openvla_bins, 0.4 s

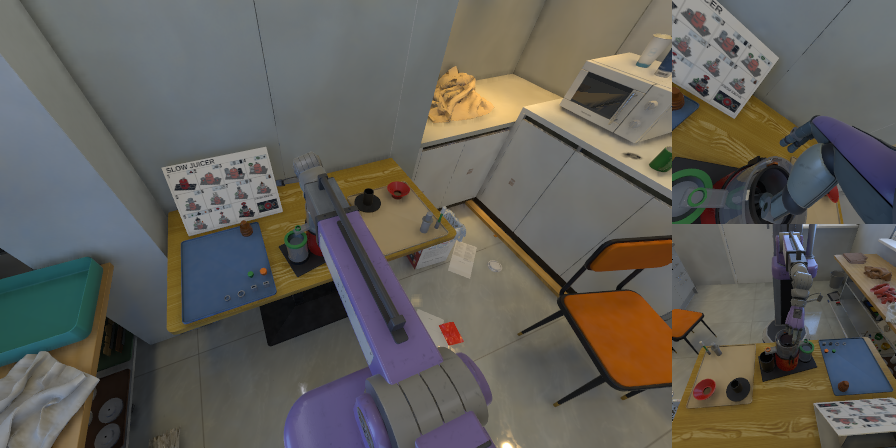R -94 -104 966, 7 65 76, -15 -74 65, 68, tips 15 6 122, 24 89 123, 6 89 123, -9 31 79, -18 32 71. Base. Head -20 49. Camera 1672, 0 -66 -75

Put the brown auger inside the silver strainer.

56 132 155 127 108 112 122 128 134 128 128 120 128 128 121 128 128 128 128 128 128 128 128 128 128 128 128
